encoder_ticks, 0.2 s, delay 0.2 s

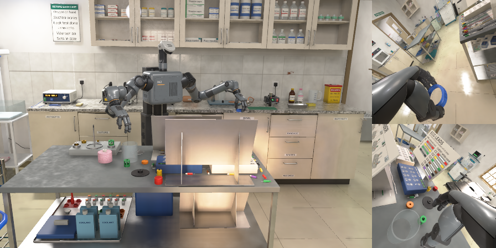R joints 18 48 17 96 54 -87 -9, 572 -502 203, -1 0 -100, 99 15 -1, 75, tips 17 2 124, 28 93 125, 6 94 125, -13 40 67. L joints -39 37 56 126 69 -80 -11, 270 598 167, -1 0 -100, -99 -16 1, 50, tips 17 -13 123, 27 -80 124, 6 -79 124, -14 -43 56. Torso joints 698. Base. Camera 2237 -1050 656, -84 49 -24, 50 87 2
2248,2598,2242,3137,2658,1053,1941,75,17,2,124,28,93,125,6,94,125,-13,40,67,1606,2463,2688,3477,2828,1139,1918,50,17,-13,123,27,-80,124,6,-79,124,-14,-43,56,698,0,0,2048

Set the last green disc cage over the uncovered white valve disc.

2353,2596,2166,2941,2701,1124,1779,66,17,5,124,28,87,125,6,85,125,-13,41,67,1606,2464,2688,3477,2828,1138,1919,35,18,-30,121,26,-71,123,6,-70,122,-13,-43,56,698,0,0,2048
